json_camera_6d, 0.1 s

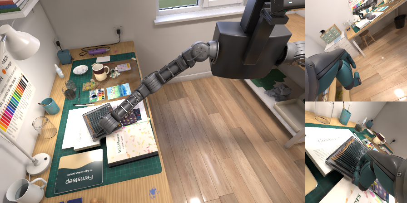R -271 178 1022, 6 66 75, -53 -62 58, 0, tips 18 37 106, 19 54 108, 6 45 63, -11 43 56. L 871 143 748, 5 66 75, 97 -21 12, 6, tips 18 -32 107, 18 -63 108, 6 -44 74, -10 -40 66. Base. Camera 1678, -5 -67 -75
{"right": {"position": [-0.271, 0.178, 1.022], "rotation": [-0.846, 0.434, -0.310, -0.530, -0.617, 0.581], "gripper": 0.000, "thumb": [0.018, 0.037, 0.106], "index": [0.019, 0.054, 0.108], "middle": [0.006, 0.045, 0.063], "ring": [-0.011, 0.043, 0.056]}, "left": {"position": [0.871, 0.143, 0.748], "rotation": [-0.236, -0.724, 0.648, 0.971, -0.207, 0.122], "gripper": 0.006, "thumb": [0.018, -0.032, 0.107], "index": [0.018, -0.063, 0.108], "middle": [0.006, -0.044, 0.074], "ring": [-0.010, -0.040, 0.066]}, "base": [0.000, 0.000, 0.000]}

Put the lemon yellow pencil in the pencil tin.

{"right": {"position": [-0.270, 0.181, 1.025], "rotation": [-0.846, 0.434, -0.310, -0.530, -0.617, 0.581], "gripper": 0.000, "thumb": [0.020, 0.043, 0.103], "index": [0.020, 0.049, 0.105], "middle": [0.006, 0.045, 0.063], "ring": [-0.010, 0.043, 0.056]}, "left": {"position": [0.871, 0.143, 0.748], "rotation": [-0.236, -0.724, 0.648, 0.971, -0.207, 0.122], "gripper": 0.006, "thumb": [0.018, -0.032, 0.107], "index": [0.018, -0.062, 0.108], "middle": [0.006, -0.044, 0.074], "ring": [-0.010, -0.040, 0.066]}, "base": [0.000, 0.000, 0.000]}
